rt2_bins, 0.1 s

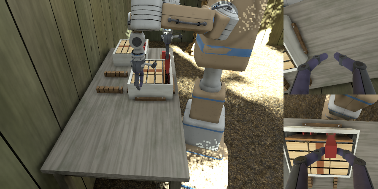R 288 -48 246, -2 -1 -100, -26 97 -1, 19, tips 0 -18 145, 0 18 146. L 340 308 236, 0 -1 -100, -6 100 -1, 13, tips 0 15 146, 0 -15 146. Base. Camera 50 1011 728, 30 -75 -58, -94 -34 -4

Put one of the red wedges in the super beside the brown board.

0 128 128 122 128 128 128 246 128 128 128 128 128 128 128 128 128 128 128 128 228 128 128 128 128 128 128 128 128 128
